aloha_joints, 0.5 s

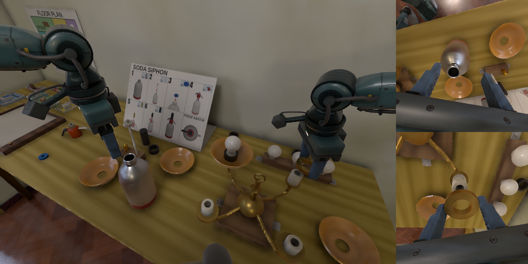R joints 119 46 -123 110 -81 81 -32, 437 -250 177, 2 -17 -98, 100 -2 2, 55. L joints 131 53 -123 115 -68 82 6, 401 242 245, 0 0 -100, 73 69 0, 70. Torso joints 350. Base. Camera 114 7 529, 77 7 -63, 9 -100 0
[2.289, 0.932, -2.154, 2.004, -1.191, 1.431, 0.107, 0.64, 2.075, 0.801, -2.155, 1.912, -1.418, 1.409, -0.552, 0.50, 0.350, 0.000, 0.000, 0.000]

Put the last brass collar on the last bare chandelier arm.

[2.289, 0.932, -2.154, 2.004, -1.191, 1.431, 0.107, 0.64, 2.002, 0.755, -2.163, 1.900, -1.465, 1.351, -0.502, 0.48, 0.350, 0.000, 0.000, 0.000]
